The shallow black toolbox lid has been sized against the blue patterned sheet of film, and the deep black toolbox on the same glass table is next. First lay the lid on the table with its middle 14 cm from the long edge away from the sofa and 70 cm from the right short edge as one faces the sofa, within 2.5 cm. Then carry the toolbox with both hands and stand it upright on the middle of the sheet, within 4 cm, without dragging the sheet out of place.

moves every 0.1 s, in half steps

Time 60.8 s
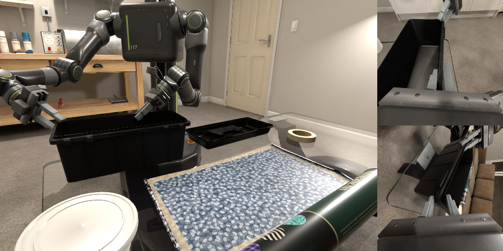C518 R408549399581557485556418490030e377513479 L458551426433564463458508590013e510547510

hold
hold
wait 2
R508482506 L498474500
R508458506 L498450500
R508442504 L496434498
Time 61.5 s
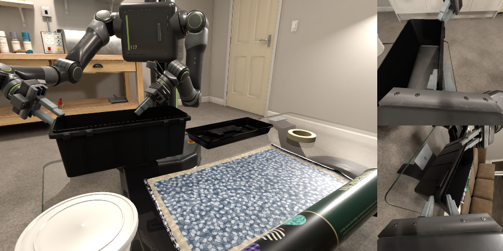C518 R408544399581557485556418489030e377513479 L459545426433565464458507590013e510546508

R506446504 L496440498
R506466504 L496460498
hold
hold
hold
R530490499498500500500 L520484490496502502500
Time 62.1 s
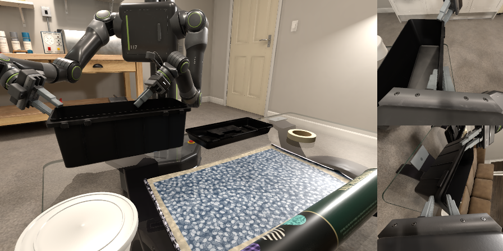C518 R408538399581557485556418489030e376513479 L459539426433565464458507591013e510546503

R556480491 L548474481496504502500
R576474486500502502500 L571468472496506502500
R584470484500502502500 L579466470
R586468484498502500500 L583464470496506500500
R586466484498504500500 L583464468
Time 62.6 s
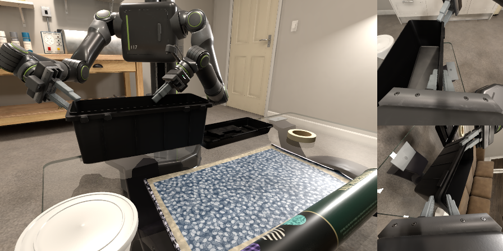C518 R426531394580557482556418487030e387513476 L478533419431564467462507592013e544538491

R586466482498504500500 L583464468496506498500
R588466482498504500500 L585464468496506498500
R586466484500504500500 L583464470498506498500
R586466484500504500500 L583464470
R586466484498502500500 L583464470496504496500
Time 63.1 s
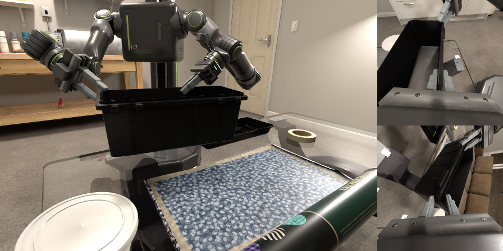C518 R448523389579557478555418484029e401509472 L501524411429563470466506594013e574516486

R586468484498502500500 L583464470496506496500
R586466484498504500500 L583466470
R584466484498504500500 L583466470498504498500
R586464484500504500500 L585464470498506498500
R584466484 L585464470496506496500
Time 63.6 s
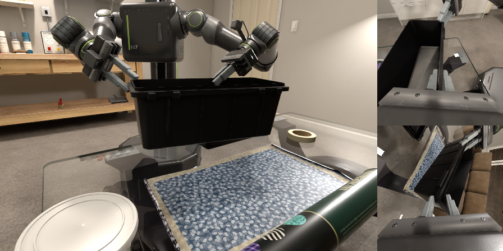C518 R471515383578557474554418482029e415501467 L525516403427563474471506596013e587496485

R584466484498504502500 L583466470496504496500
R580466486498504502500 L581468472498504496500
R574468488498504500500 L575470474498504496500
R568472490 L567472476496504496500
R556476491500502500500 L554476481
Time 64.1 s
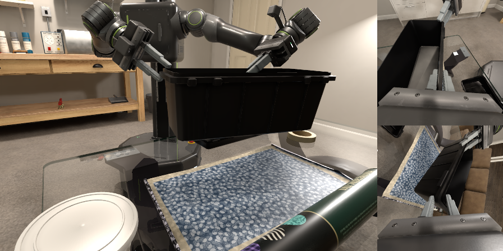C518 R492507378577557471553418480029e426486463 L546509395426563477476507597013e589487480

R544478495 L542478487498502498500
R526484501 L522486493
hold
hold
L496494502
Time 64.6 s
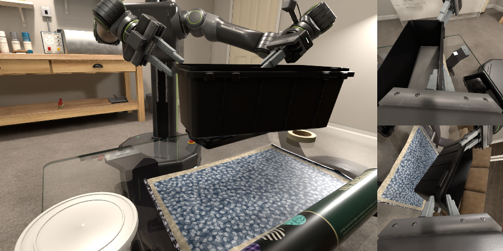C518 R498505376577557471553418479029e429475461 L553506393426563477476507597013e588485478

hold
R502502510e504506502 L498502502e494510494
R500512510e504516502 L498512502e494520494
R500524510e504524500 L498524502e494532494
R500534508e504532500 L496534502e496542494
R500544508e504538500 L496544502e494550494
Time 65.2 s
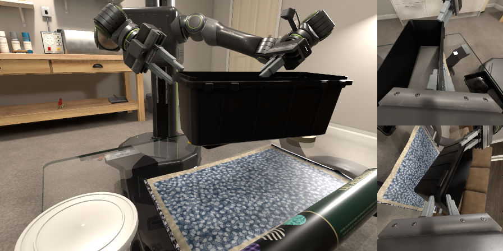C518 R498510376577557470553418479029e429482461 L553511393426563477476507597013e588491477

R500552508e504538500 L498550502e494554496
R502552510e504538500 L498550502e494554496
R500544510e504538500 L496544502e494550494
R500538508e504536500 L496538502e496546494
R500540508e504534500 L496540502e496548494
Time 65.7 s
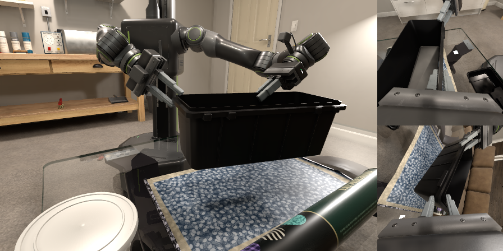C518 R498525376577557470553418479029e429495461 L553526393426563477476507597013e588505477

R500540508e504536500 L496540502e496548494
R500542508e504538500 L496540502e494548494
R500538508e504538500 L498538502e496546494
R500538508e504538500 L498538502e496546494
R500540508e504538500 L498540502e496548494
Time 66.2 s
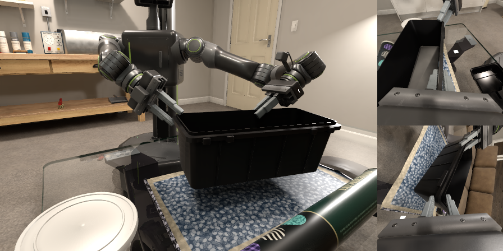C518 R498537376577557470553418479029e429507461 L553539393426563477476507597013e588517477

R500542508e504538500 L496540502e496548494
R500542508e504538500 L496540502e496548494
R500538508e504538500 L496536502e496546494
R502528508e504536500 L498528502e496542494
R502516508e504524500 L498516502e494528494
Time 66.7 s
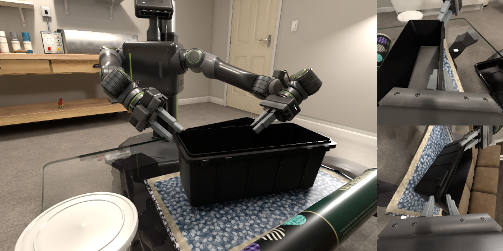C518 R498549376577557470553418479029e429520461 L553550393426563477476507597013e588529477

R500504508
R500502506500500502500
hold
hold
L500498502500500500500
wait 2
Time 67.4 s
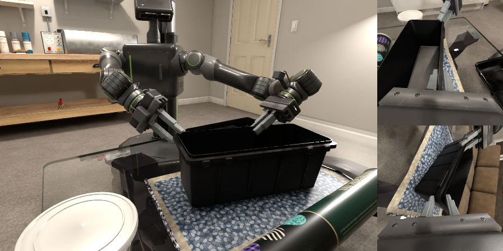C518 R498549376577557470553418479028e429521461 L553550393426564477476508597013e588530477

hold
R500502508500500502520 L498498502500500500520
hold
hold
hold
hold
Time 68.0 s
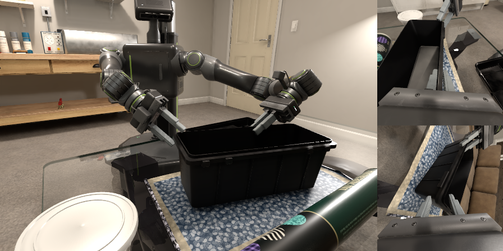C518 R498550377576557470553418479049e429522462 L553550393426563477476507597021e588530477

R496498504
hold
R488490508 L498486504498500498500
R476480515 L498470504
R459472527 L506450508
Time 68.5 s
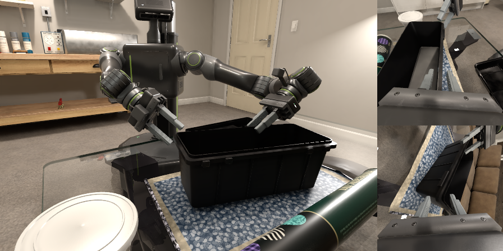C518 R496548378576557470554418479048e428526462 L553548393427564476476508597033e589528478

R449468537 L518434512500502500500
R445470547 L532432517
R445474557 L544444517
R449480559 L546456517
R455482553 L540462515
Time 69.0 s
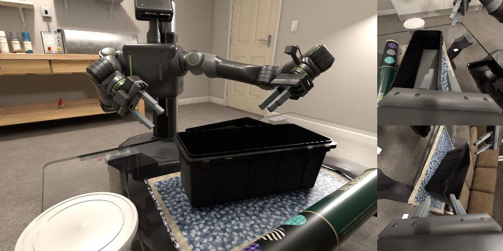C518 R483541389576557469553418479048e424545469 L561533396427564477477508597033e593517479

R461486545 L524476511
R467488539 L508490506
R479492526
R492494512
hold
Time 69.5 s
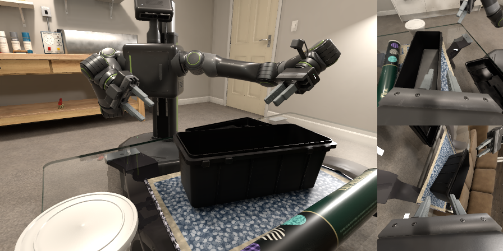C518 R474538398576557470553418479048e422551472 L565529398427564477477508597033e593514480

hold
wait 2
R498498502
R496498500 L496498504
hold
hold
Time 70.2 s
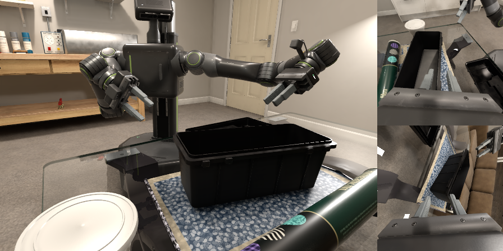C518 R474538398576557470553418479048e422550472 L565529398427564477477508597033e593514480

hold
hold
hold
hold
hold
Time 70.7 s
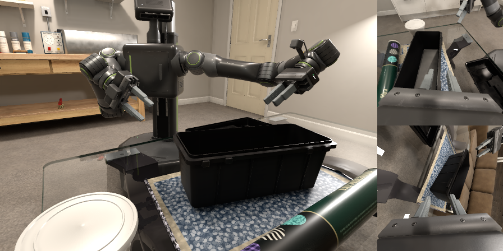C518 R474538398576557470553418479048e422550472 L565529398427564477477508597033e593514480

hold
hold
hold
hold
hold
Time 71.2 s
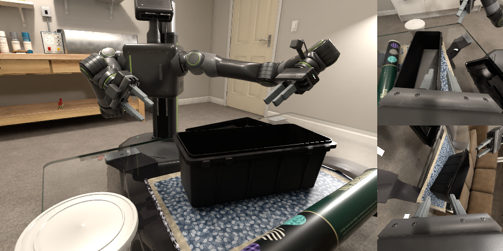C518 R474538398576557470553418479048e422550472 L565529398427564477477508597033e593514480

done
